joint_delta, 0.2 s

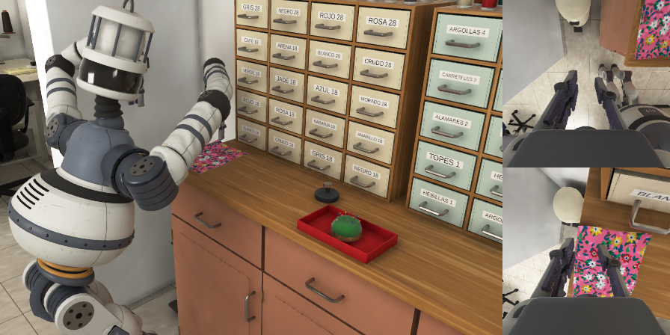R joints 137 -13 80 43 -64 -83 45, 503 126 920, 14 19 -97, 21 -96 -16, 40. L joints 169 61 74 105 -54 -115 48, 320 300 1030, 0 0 -100, 0 -100 0, 30. Torso joints 371. Camera -454 -1087 1462, 62 67 -40, 73 -68 0

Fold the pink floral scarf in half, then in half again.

R497519533525488462353518 L503499502498501498501500 T499
